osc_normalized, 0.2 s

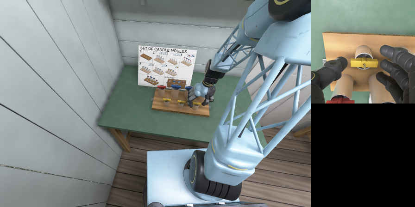R 489 -101 69, 1 3 -100, 21 98 3, 63, tips 0 -43 176, 30 39 177, 0 44 178, -30 39 178. Base. Camera 13 200 746, 58 -3 -82, -5 -100 0

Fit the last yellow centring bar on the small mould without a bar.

[0.000, 0.000, 0.000, 0.000, 0.000, 0.000, 0.20, 0.000, 0.000, 0.000, 0.000, 0.000, 0.000, 0.000, -0.011, 0.001, 0.000, 0.000, 0.000, 0.000, 0.000, 0.000]
